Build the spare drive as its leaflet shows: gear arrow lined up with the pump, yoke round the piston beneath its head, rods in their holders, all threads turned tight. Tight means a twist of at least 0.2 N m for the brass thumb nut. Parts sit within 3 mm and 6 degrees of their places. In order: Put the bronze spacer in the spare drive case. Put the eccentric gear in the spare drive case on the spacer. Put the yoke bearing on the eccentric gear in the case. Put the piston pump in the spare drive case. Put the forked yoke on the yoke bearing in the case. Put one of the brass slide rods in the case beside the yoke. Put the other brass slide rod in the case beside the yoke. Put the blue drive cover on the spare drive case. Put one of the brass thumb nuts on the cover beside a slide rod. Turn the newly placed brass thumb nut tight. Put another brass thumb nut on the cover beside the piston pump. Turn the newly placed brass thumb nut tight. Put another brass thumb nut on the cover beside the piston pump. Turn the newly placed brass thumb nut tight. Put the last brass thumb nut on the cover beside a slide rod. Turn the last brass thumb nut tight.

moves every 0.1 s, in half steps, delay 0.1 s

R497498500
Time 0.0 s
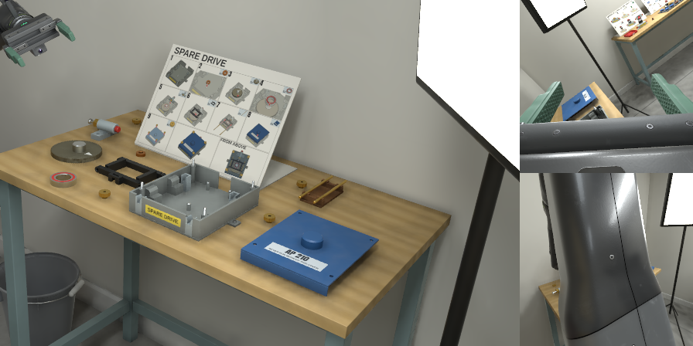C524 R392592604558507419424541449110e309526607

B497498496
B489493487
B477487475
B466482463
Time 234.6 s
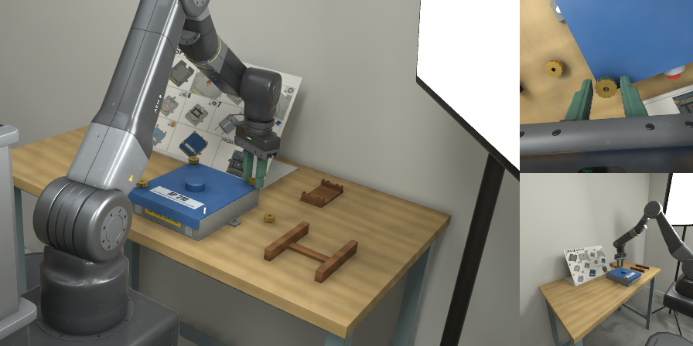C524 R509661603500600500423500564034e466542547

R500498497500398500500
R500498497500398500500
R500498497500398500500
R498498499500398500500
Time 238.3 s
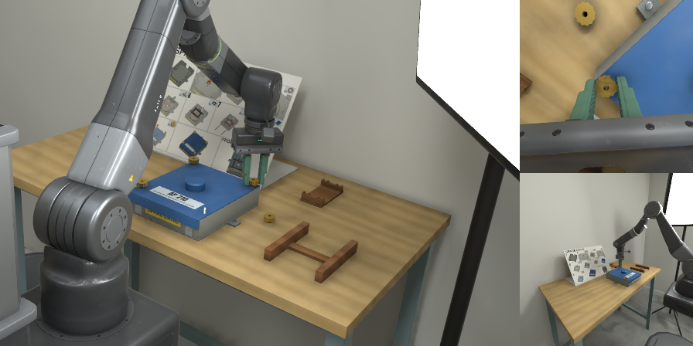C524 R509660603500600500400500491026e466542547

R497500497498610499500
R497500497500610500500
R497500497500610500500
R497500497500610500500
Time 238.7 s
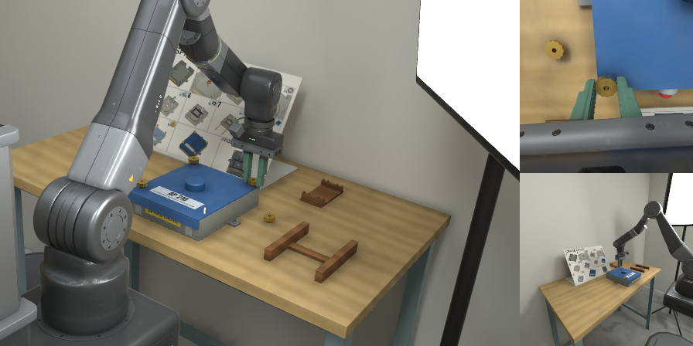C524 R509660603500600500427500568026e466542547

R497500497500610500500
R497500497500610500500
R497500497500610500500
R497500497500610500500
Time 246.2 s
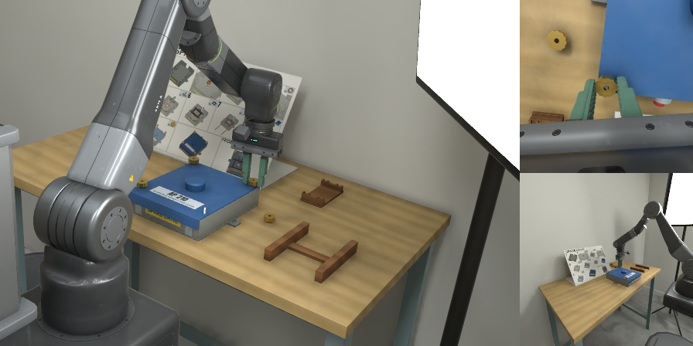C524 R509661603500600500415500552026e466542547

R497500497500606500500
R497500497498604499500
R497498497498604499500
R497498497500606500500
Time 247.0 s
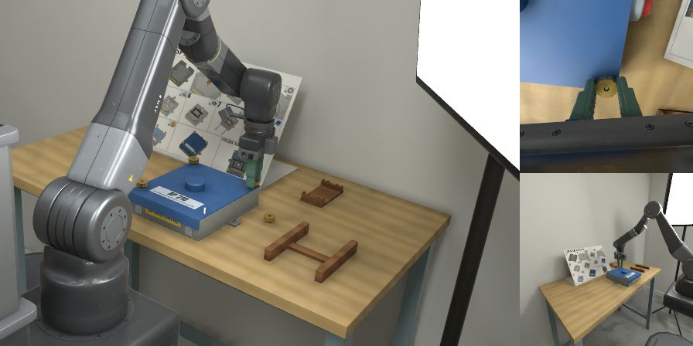C524 R509661603500600500554500584026e466542547

R500498497500542500500
hold
hold
R500498497500544500500
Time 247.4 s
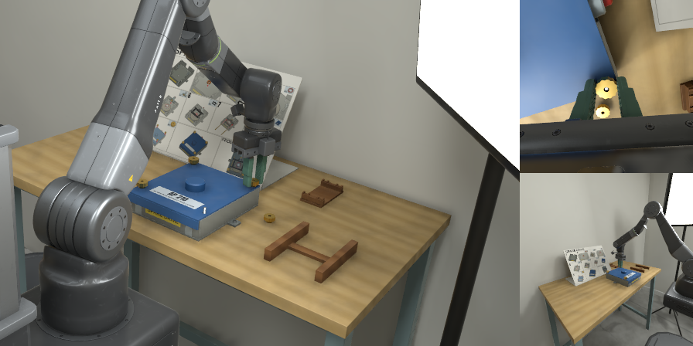C524 R509661603500600500575500566026e466542547

R500498497500588500500
R497498497500604500500
R498498499500598500500
R497500497500562500500
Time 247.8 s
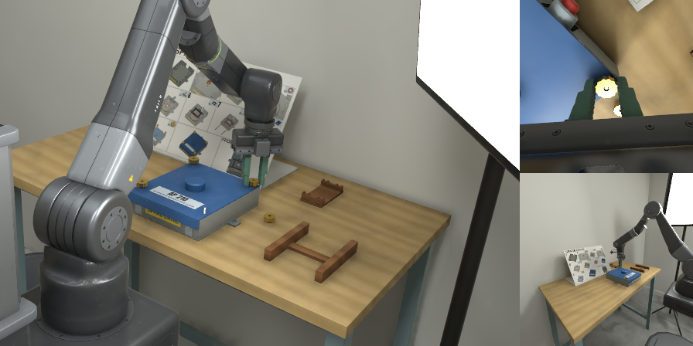C524 R509661603500600500599500511027e466542547

hold
hold
hold
R498500499499502502515
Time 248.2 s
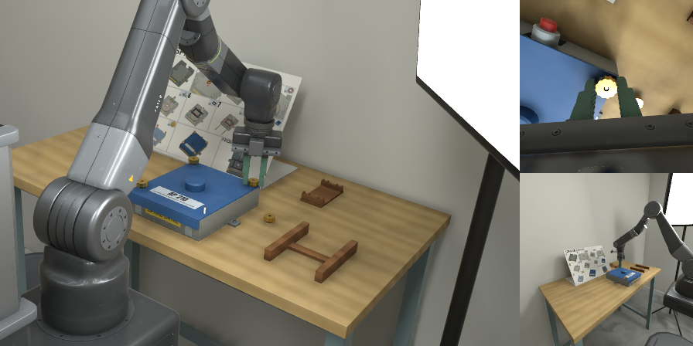C524 R509661603500600500600500494026e466542547

hold
hold
hold
hold
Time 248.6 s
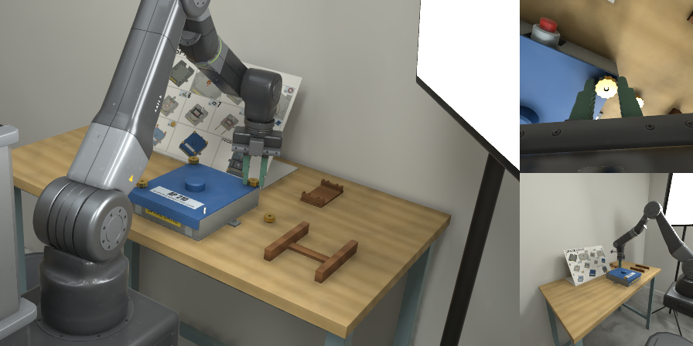C524 R509661603500600499600500493041e466543547

hold
R500498497
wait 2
R500480497501490498500
R502466494501476498500
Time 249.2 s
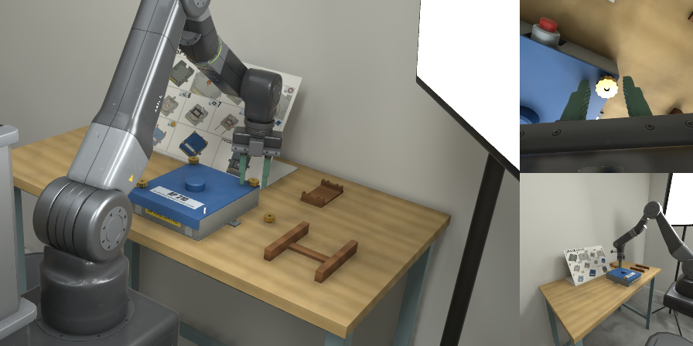C524 R509660603500600499600500496041e465542546

R506472487501450498500
R511490481500426500506
R512502476500412500500
R513508475500406500500
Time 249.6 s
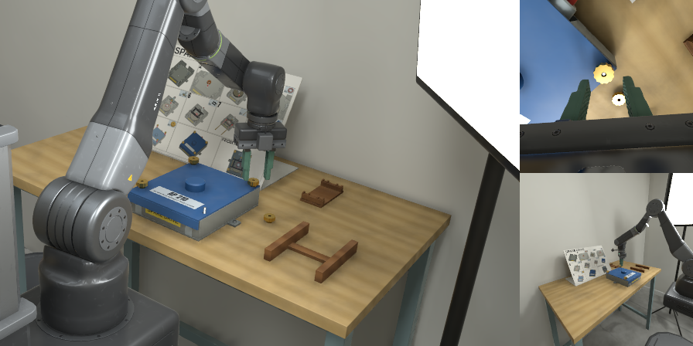C524 R511657599500600500589500545041e466540543

R512508476500404500500
R512510476500404500500
R513510475500404500500
R513510475500406500500
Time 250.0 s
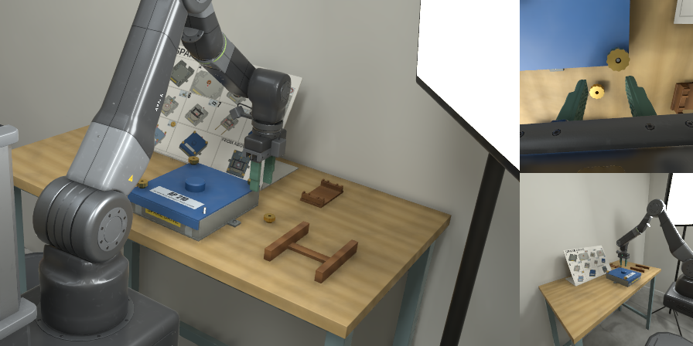C524 R514659594500600500536500593047e468540542

R512510476500406500500
R512510476498404499500
R512510476500404497500
R512510476500406500500
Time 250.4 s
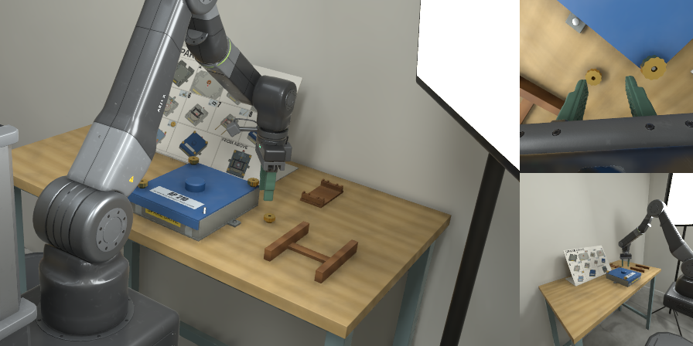C524 R517662589501600500465500594047e470540541

R512514476500408500500
R511522478500416500500
R507532485500444500500
R502536491500472500500
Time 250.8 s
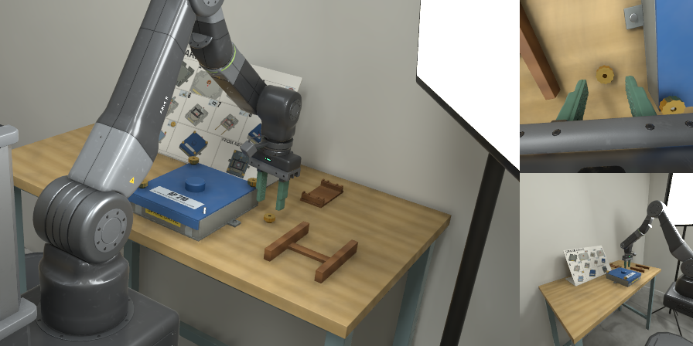C524 R520667585500600500419500559047e473541541

R498524496
hold
R498498499
hold
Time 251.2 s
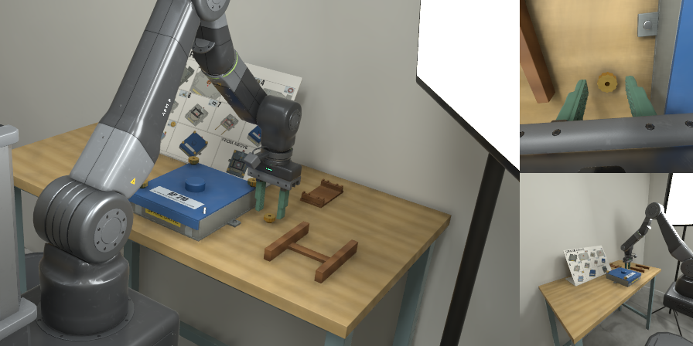C524 R520670585500600500417500556047e474542543

R500498500500498500500
hold
R500504500
R500514503
R499518504
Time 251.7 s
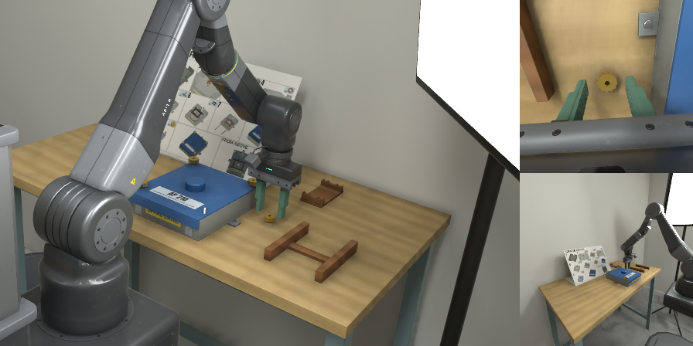C524 R520671585500600500416500555047e474543544

R499518502
R498512499
hold
hold
